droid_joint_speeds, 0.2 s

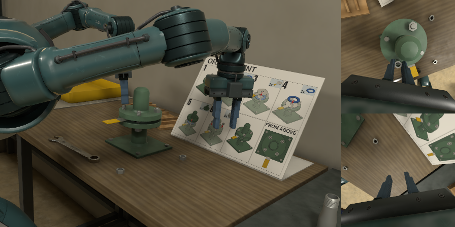R joints 112 27 -111 75 -69 86 -36, 548 -162 146, 1 0 -100, 98 -19 1, 34. L joints 114 39 -99 122 -76 84 64, 369 111 145, 9 -3 -100, -29 -96 1, 18. Torso joints 292. Base. Camera 53 -894 412, 41 87 -28, 91 -40 8

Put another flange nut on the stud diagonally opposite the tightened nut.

[0.00, 0.00, 0.00, 0.00, 0.00, 0.00, 0.00, 0.69, -0.04, 0.01, -0.03, 0.05, -0.05, -0.04, 0.04, 0.89, 0.000, 0.000, 0.000, 0.00]
